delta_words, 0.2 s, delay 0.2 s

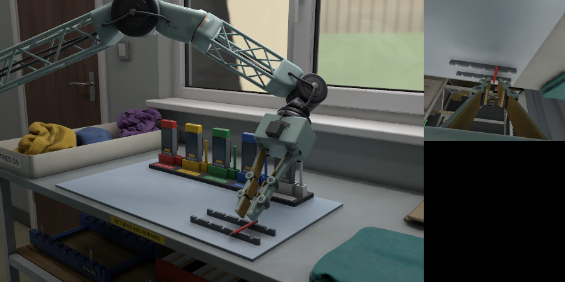R 85 374 970, -46 71 -54, 76 0 -65, 21. Base. Camera 439, 0 22 98, 100 0 0

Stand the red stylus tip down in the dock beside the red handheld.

R right 1 down 20 tipaway 0 B500500500
